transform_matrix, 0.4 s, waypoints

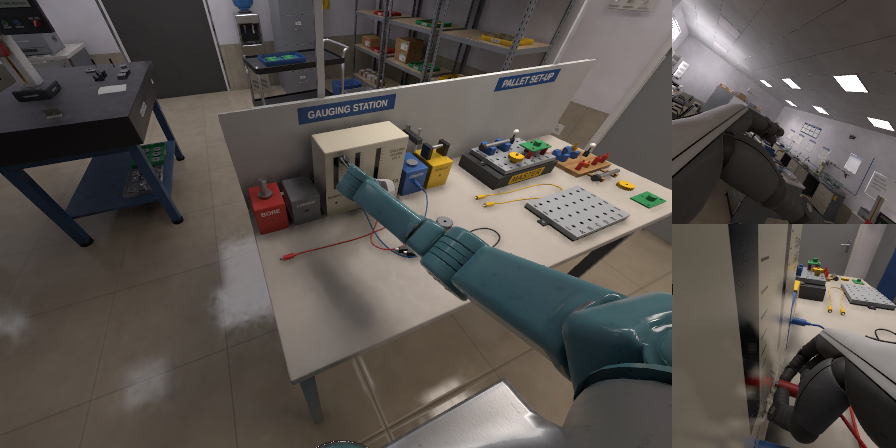R 668 -377 41, 56 -9 -82, -16 -99 0, 1, tips 16 35 106, 18 57 109, 6 45 62. L 141 417 633, 99 12 -4, 10 -92 -37, 96, tips 15 12 123, 21 -106 124, 4 -106 125. Base. Head -22 45. Camera 133 -31 544, 66 -27 -71, -38 -93 0
right matrix: 0.812 -0.160 0.561 0.668 -0.131 -0.987 -0.091 -0.377 0.569 0.001 -0.822 0.041; gripper: 0.001; thumb: 0.016 0.035 0.106; index: 0.018 0.057 0.109; middle: 0.006 0.045 0.062
left matrix: 0.084 0.097 0.992 0.141 -0.364 -0.924 0.121 0.417 0.928 -0.371 -0.042 0.633; gripper: 0.096; thumb: 0.015 0.012 0.123; index: 0.021 -0.106 0.124; middle: 0.004 -0.106 0.125
base: 0.000 0.000 0.000
head: -0.388 0.784

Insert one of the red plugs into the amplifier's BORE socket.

right matrix: 0.817 -0.148 0.558 0.668 -0.124 -0.989 -0.081 -0.378 0.564 -0.003 -0.826 0.041; gripper: 0.005; thumb: 0.016 0.032 0.106; index: 0.018 0.058 0.109; middle: 0.006 0.046 0.063
left matrix: 0.089 0.095 0.991 0.143 -0.362 -0.924 0.121 0.417 0.928 -0.370 -0.048 0.634
